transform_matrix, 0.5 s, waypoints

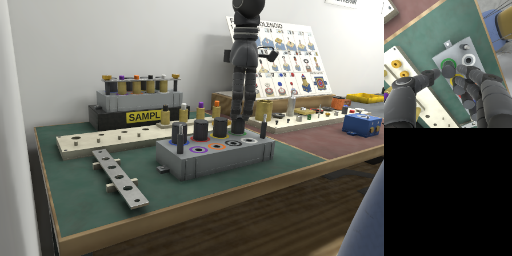R 595 -97 113, 0 0 -100, -84 55 0, 34, tips 0 -29 177, 15 28 178, -15 28 178. Base. Camera 55 386 268, 81 -51 -28, -52 -85 4
matrix: -0.549 -0.836 -0.002 0.595 -0.836 0.549 0.001 -0.097 0.001 0.002 -1.000 0.113; gripper: 0.034; thumb: 0.000 -0.029 0.177; index: 0.015 0.028 0.178; middle: -0.015 0.028 0.178
base: 0.000 0.000 0.000

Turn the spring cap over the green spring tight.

matrix: 0.353 -0.936 -0.003 0.596 -0.936 -0.353 0.000 -0.095 -0.002 0.003 -1.000 0.113; index: 0.015 0.027 0.178; middle: -0.015 0.027 0.178
